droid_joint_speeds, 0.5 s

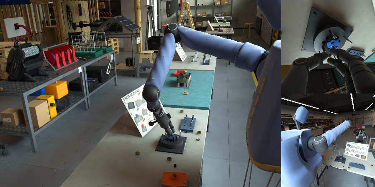R joints 109 20 -133 115 -80 16 -117, 583 -252 110, -26 -47 -85, 40 -85 35, 1, tips 0 -12 177, 15 14 179, -15 8 177. Torso joints 778. Base. Camera 281 1134 871, 31 -89 -33, -95 -31 -5

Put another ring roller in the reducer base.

[0.02, -0.07, -0.06, -0.01, 0.06, 0.01, 0.03, 1.00, 0.000, 0.000, 0.000, 0.000, 0.000, 0.000, 0.000, 0.000, 0.000, 0.001, 0.000, 0.000, 0.003]
